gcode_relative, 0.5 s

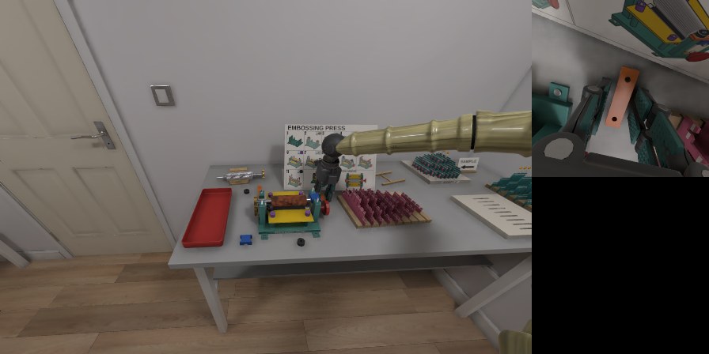R 724 -274 22, 0 0 -100, 1 -100 0, 35. Base. Camera 139 -4 511, 83 -3 -55, -4 -100 0

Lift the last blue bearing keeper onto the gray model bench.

G91 G1 X-14.4 Y10.4 Z102.0
